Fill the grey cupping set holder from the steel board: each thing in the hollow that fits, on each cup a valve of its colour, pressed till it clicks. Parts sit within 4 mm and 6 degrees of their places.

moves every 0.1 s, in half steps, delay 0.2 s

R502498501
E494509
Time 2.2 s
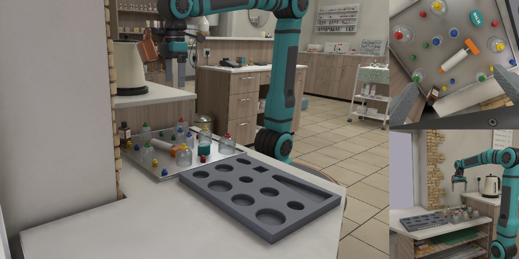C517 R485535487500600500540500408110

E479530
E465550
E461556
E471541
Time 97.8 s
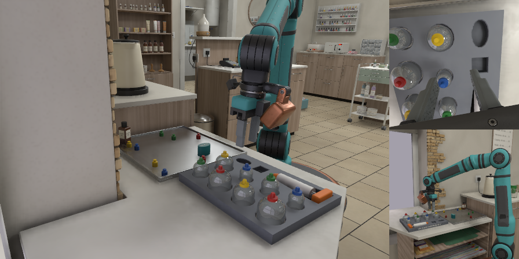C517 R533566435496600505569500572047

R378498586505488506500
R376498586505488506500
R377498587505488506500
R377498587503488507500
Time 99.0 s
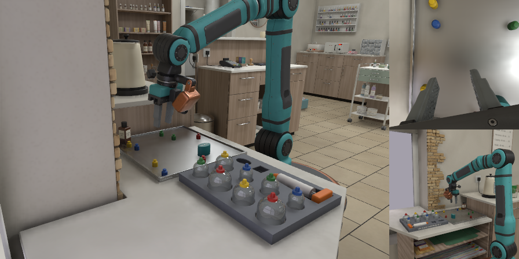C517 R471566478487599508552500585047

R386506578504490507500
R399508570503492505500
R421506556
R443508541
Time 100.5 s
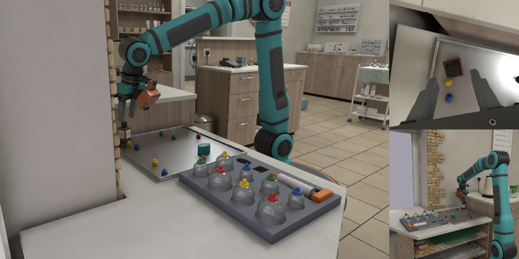C517 R441568497482598509546500589047

hold
R496518502500496500500
R493540504500494500500
R489556505500494500500
R490556507
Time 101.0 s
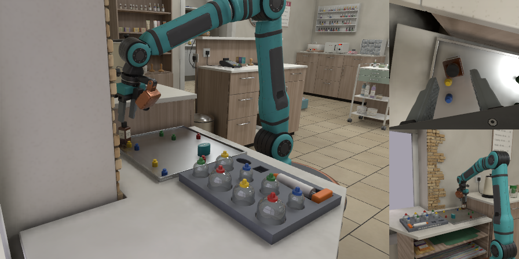C517 R441570497482598509545500589047

R494544505
R495532504
hold
hold
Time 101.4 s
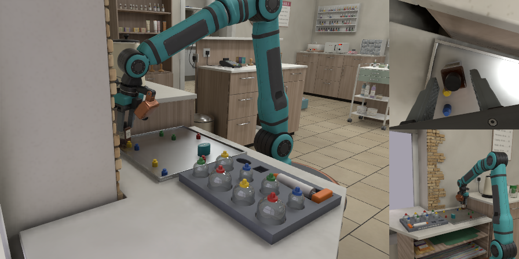C517 R439579498482598509543500590047

hold
R501498502500500500460
R501498502500500500460
R500498500500500500460
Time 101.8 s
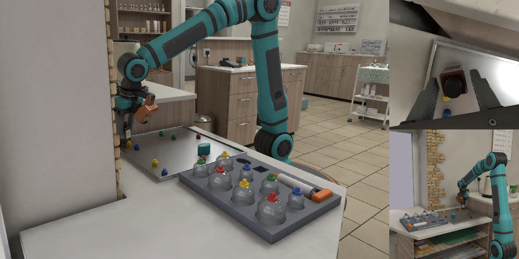C517 R439581498481598509543500590047

R502498499500500500490
R502498499500500500490
R503498501500500500490
hold
hold
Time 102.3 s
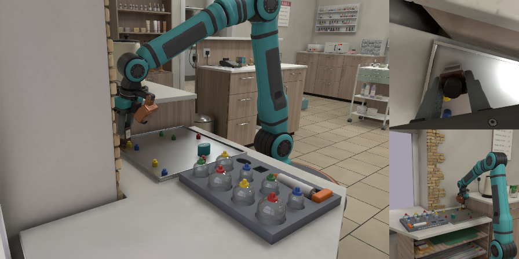C517 R439581498482598509543500590031

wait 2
R504480500
R509456496
R518424491498502501500
R529404486500506500500
R552404475500510500500
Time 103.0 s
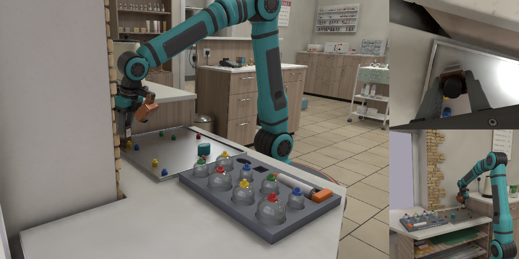C517 R440577498482598509543500590031

R579420461500514500500
R601448447500514500500
R613470440500514500500
R619486438500514500500
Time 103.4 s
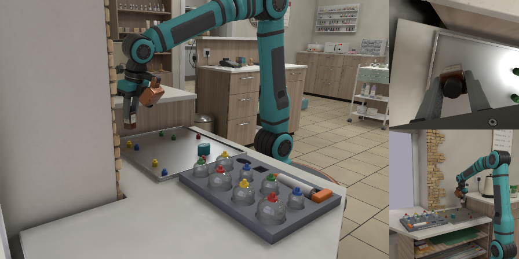C517 R449563493482598510548500588031

R622494435500514500500
R623496436499516498500
R624498437499514498500
R623500436499514498500
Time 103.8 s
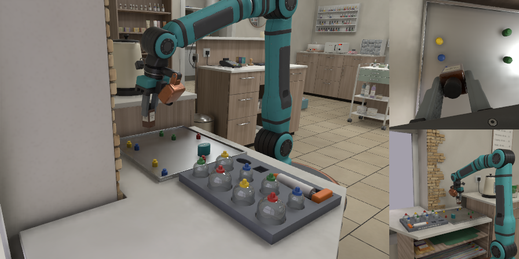C517 R465560484482598512554500584031

R624498436499514498500
R623500434499516498500
R624498435499516498500
R623500436499514498500
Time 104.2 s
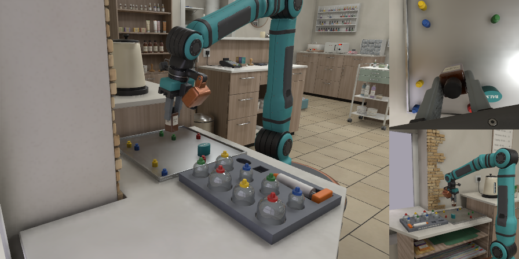C517 R488560472483598513562500579031

R623502435499514498500
R623506437499514498500
R622510435499516499500
R622516436499516499500
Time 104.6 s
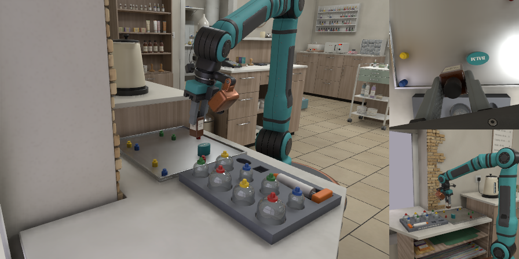C517 R508561461484598515568500573031

R622522435499514499500
R622528437499514499500
R619532438499514499500
R609534444499514499500
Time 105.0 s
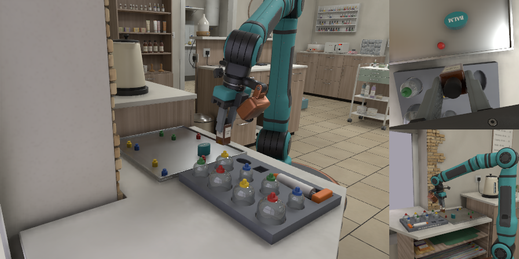C517 R527564450485598516574500567031

R597534451498512499500
R572534463
R547534476
R524524488
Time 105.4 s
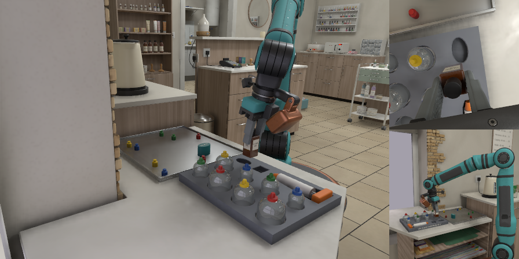C517 R545569441486598516579501561031

hold
R504502501
hold
hold
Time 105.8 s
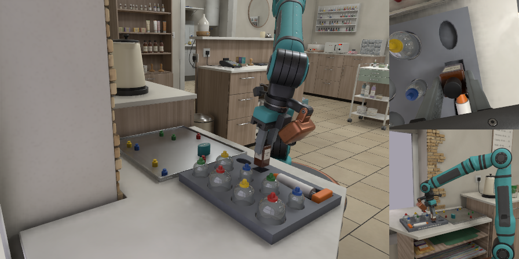C517 R549573439487598516580500561031

hold
R500506503500496500500
R498514503500494500500
R498522503
R499526504
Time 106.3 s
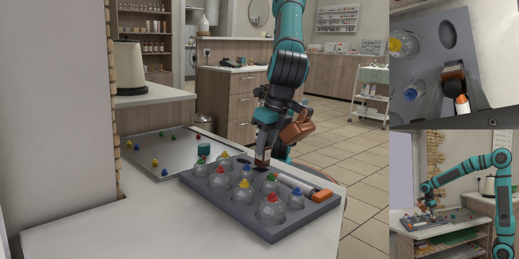C517 R549574439487598516579500561031

R500526503
R500522503
R502514501
hold
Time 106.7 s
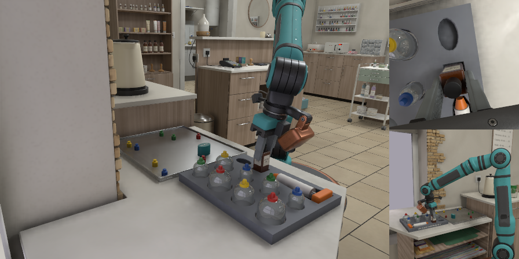C517 R549578439487598516578500563031

hold
hold
R502498501500500500511
hold
hold
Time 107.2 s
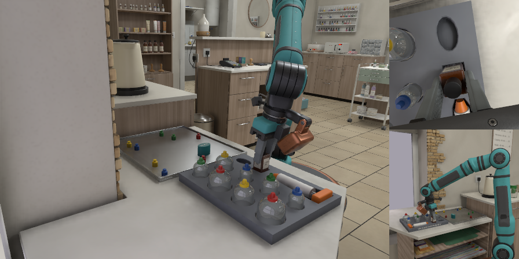C517 R549580439487598516578500563031

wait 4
R500496503
R499496504
hold
hold
hold
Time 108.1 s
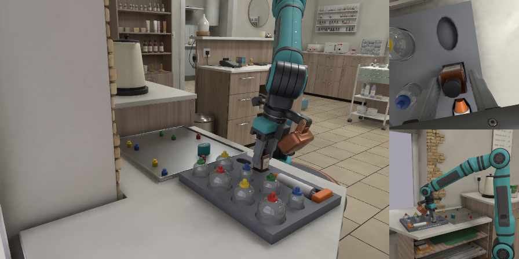C517 R549580439487598516578500563042

R502488501
R504478498
R505462497
R507450495
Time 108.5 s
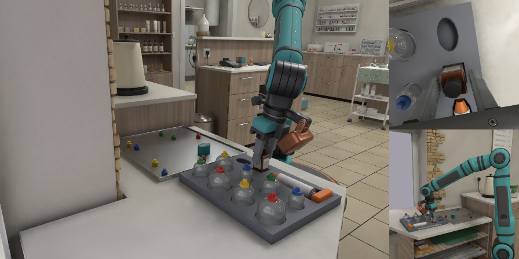C517 R549579439487598516578500563042

R507440495
R505434497
R499436502498510499500
R488440511497520497500
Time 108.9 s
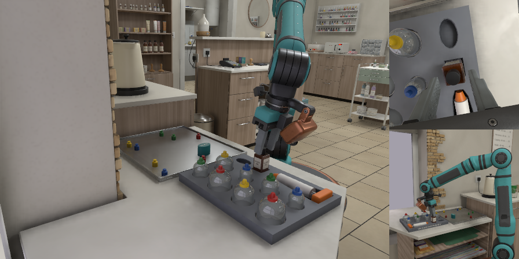C517 R549570438487598516578500563042

R476452524497532498500
R466466537495540496503
R458478544495544497500
R457486547494546499500
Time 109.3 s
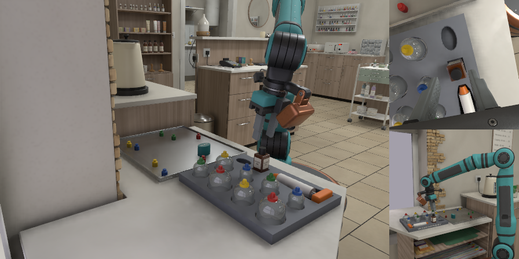C517 R546562441491598516586500550045

R456490547494546499500
R456494549494546500500
R454498548494546498500
R454500548494546498500
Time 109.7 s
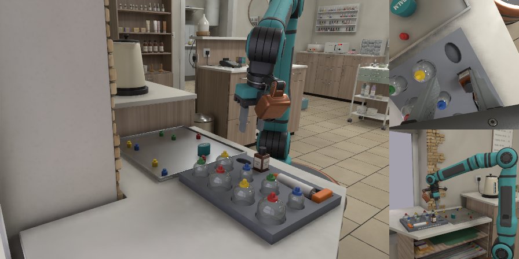C517 R540560447495599515596500529045

R454502546494546501500
R456506547494546501500
R455510545494546502500
R454516546494546502500
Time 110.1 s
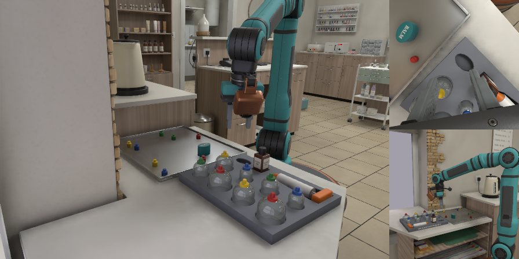C517 R531561456500599511600500500045

R455518545494546502500
R456520544494548503500
R457524541492546502500
R457526541492546502500
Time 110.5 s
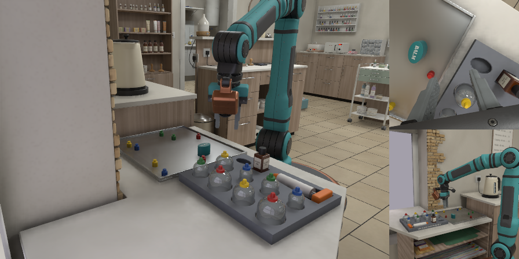C517 R524564463502600508596500473045

R457530541493546505500
R459532541495546504500
R459534539496546505500
R461536537496546505500
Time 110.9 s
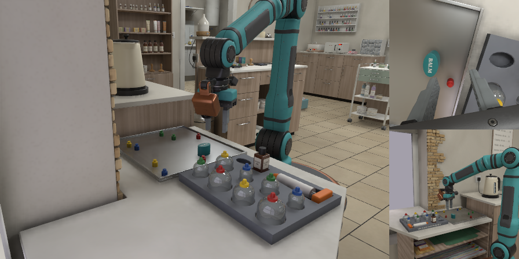C517 R517569469502600503586500449045

R466536531496542505500
R473536524497534505500
R483532518497522503500
R493526510
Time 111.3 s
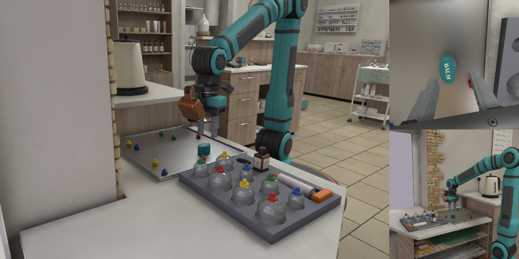C517 R511576474501600501571500430045

R499516504
hold
hold
hold
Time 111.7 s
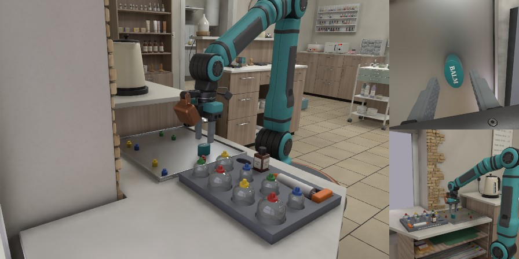C517 R510579475500600500568500426045

hold
R501512501500502500500
R501528501500504500500
R501536501
R499534501
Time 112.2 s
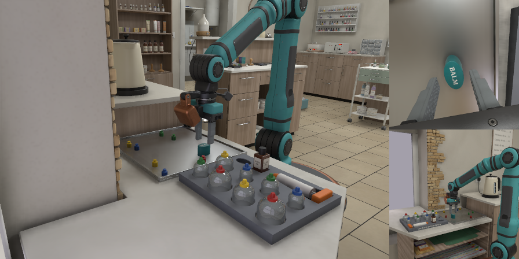C517 R510580475500600500567500426045

R500520503
R500510503
R501502501
R501500501500502500460
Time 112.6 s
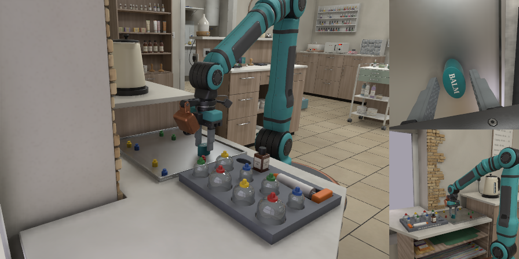C517 R510586475500600500566500425045

R501498501500502500460
R502498501500500500465
hold
hold
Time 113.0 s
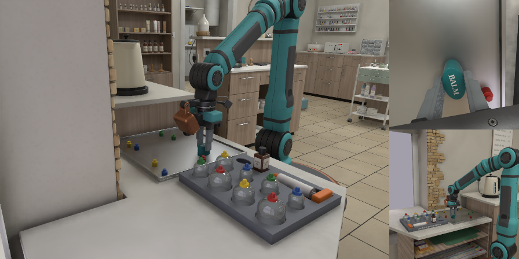C517 R510586475500600500566500425028

hold
R502492501
R502486501
R504476498
R508470497
R515470489500490500500
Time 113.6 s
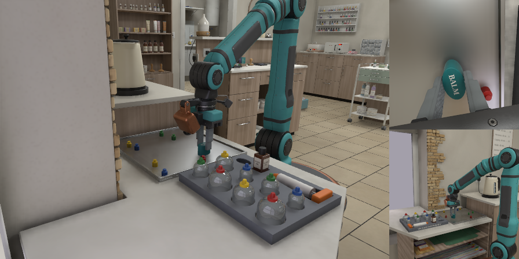C517 R510585475500600500566500425028

R520472486500478500500
R526478480500466500500
R529480478500458500500
R532484478500454500500
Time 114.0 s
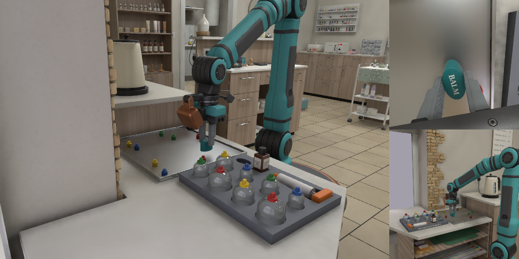C517 R512581473500600500571500430028

R532484479500450500500
R532486479500450500500
R531486478499450498500
R534488478499450498500
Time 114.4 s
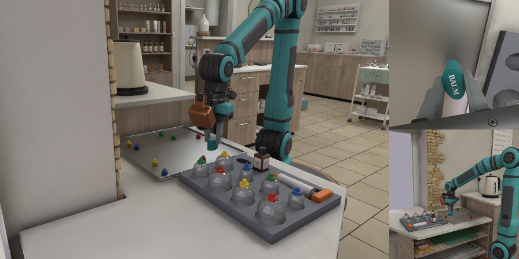C517 R517578469500600500589501454028

R532488478497450499500
R533490478498450501500
R533492477500450500500
R532496478500450500500
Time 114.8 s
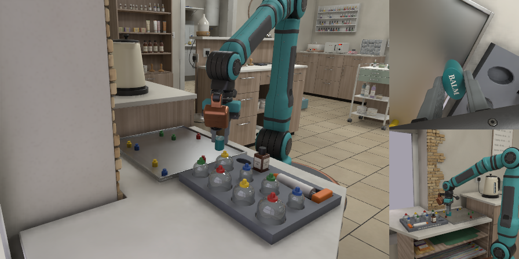C517 R522577466500600500597500478028

R533500476500450500500
R533502477500450500500
R533502477500450500500
R532502477500450500500
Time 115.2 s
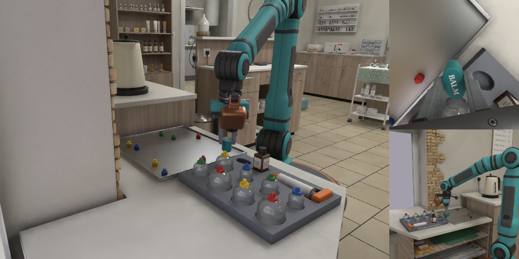C517 R528577461500600500600500510028

R532502477498450500500
R532502477498450500500
R533502477499452497500
R530502480501456498500
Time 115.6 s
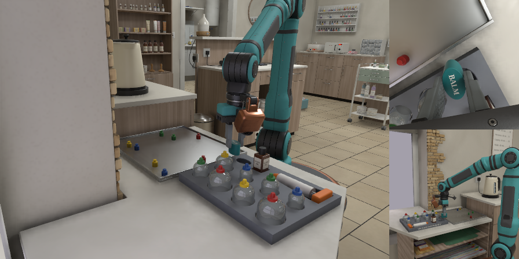C517 R533577457499600500593501538028

R527502482500462500500
R521502487500476500500
R515502491
hold
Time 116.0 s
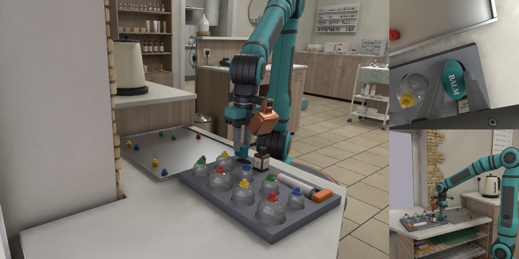C517 R538578454500600500582500558028

hold
hold
hold
R502506501
R502516501500498500500
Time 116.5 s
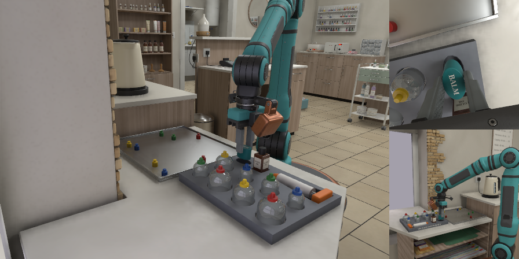C517 R539579453500600500581500559028

R502526501
R502530501
R500528503
R500522503
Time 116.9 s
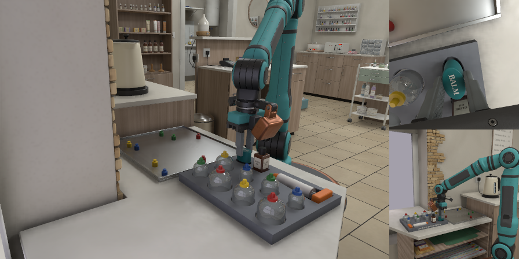C517 R539582453500600500581500559028

R500512503
hold
hold
hold
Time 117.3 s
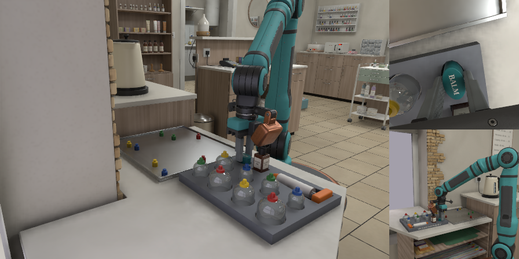C517 R539586453500600500580500559028

R502498501500500500512
hold
hold
hold
hold
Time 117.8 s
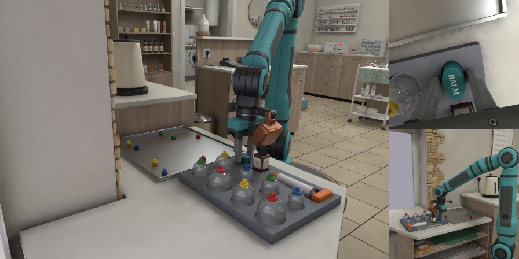C517 R539586453500600500580500559040

hold
R500478503
R500452503
R495418504
R484400505
R448410514
R412438522500500500488
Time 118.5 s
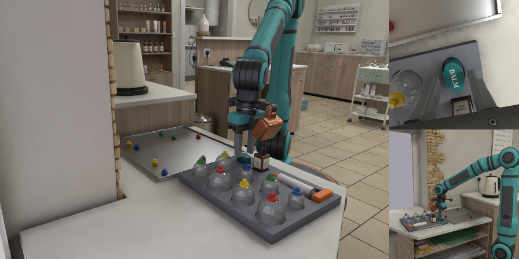C517 R538578453500600500580500559040

R385484527
R379522530
R390552528
R408566524
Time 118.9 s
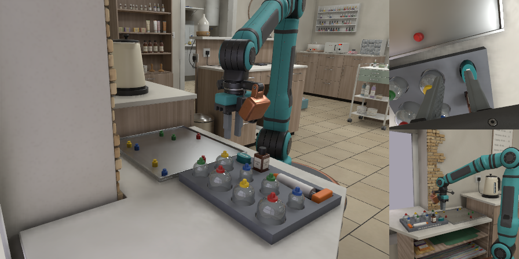C517 R527568455500600500580500559028

R437564518
R463556510
R482536507
hold
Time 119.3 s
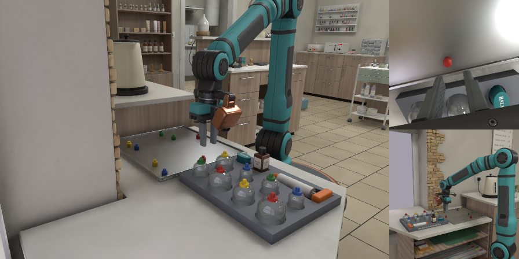C517 R510579459501600500580499559028

hold
hold
hold
R502508501
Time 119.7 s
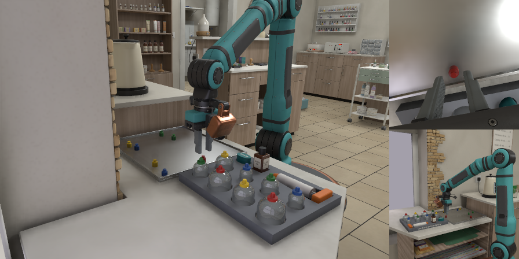C517 R508582459500600500580500559028

R502518501
R502524501
R500522503
R500514503
hold
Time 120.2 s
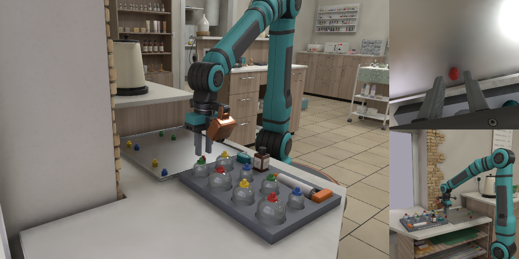C517 R509585459500600500580500559028

hold
R500498500500500500472
hold
hold
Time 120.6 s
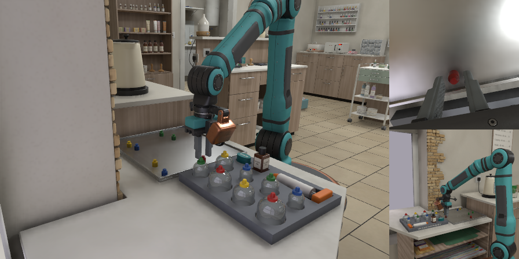C517 R508587459500600500580500559028

hold
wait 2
R502478501
R504456495
R515432473
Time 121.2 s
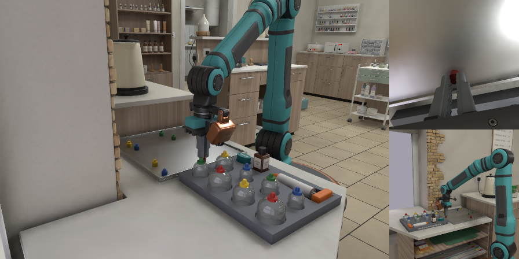C517 R508587459500600500580500559009

R525420446
R537416420
R543416405
R547420396
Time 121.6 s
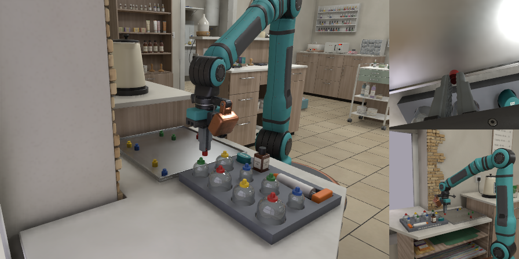C517 R510578456500600500580500559009

R548422391
R550430388
R551438384
R555458379
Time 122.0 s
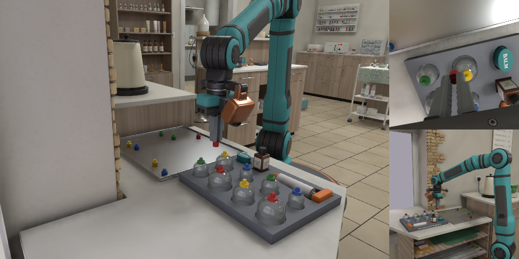C517 R518564437500600501580500559009

R555478374
R557500373
R557514373
R557522373
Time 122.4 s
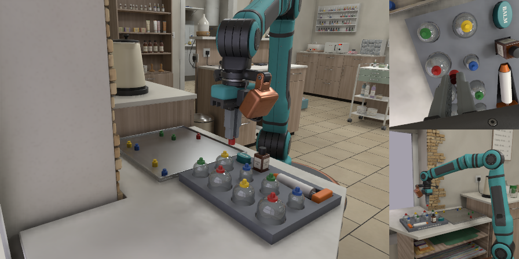C517 R527557416500600501580500559009

R555526374
R551526384
R546528397497500500500
R534528423
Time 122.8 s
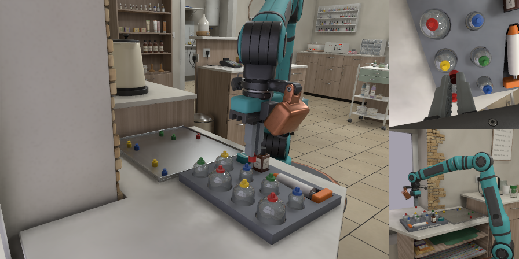C517 R536561395500600501580499559009

R522526449
R512518474
hold
hold
